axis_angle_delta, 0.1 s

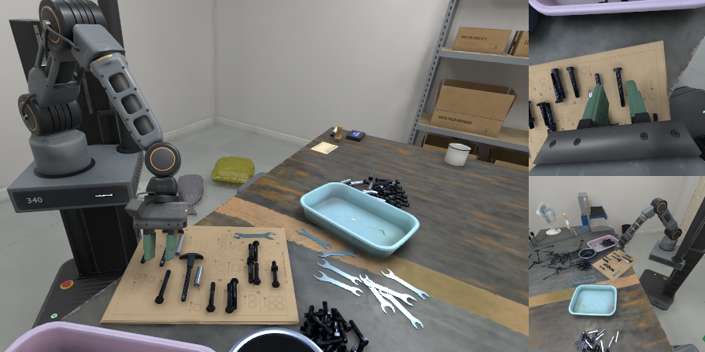R 493 292 101, 52 -9 -85, -20 -98 -2, 29. Camera 998 359 540, -85 24 -46, 24 97 6

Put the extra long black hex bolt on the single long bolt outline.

position: -1.9 0.3 2.9; rotation: 0.05 1.00 -0.04 0.5; gripper: 6.5
